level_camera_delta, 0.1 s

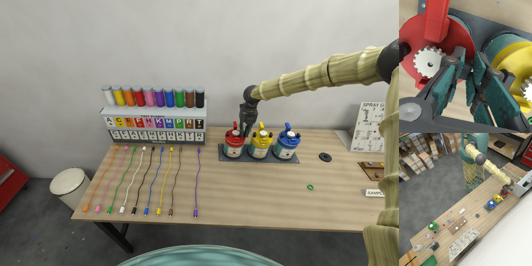R 245 649 700, 0 100 -1, 100 0 -5, 14. Base. Camera 821, 0 68 73, 100 0 0

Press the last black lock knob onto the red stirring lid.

R500501500500500500512 B500500500
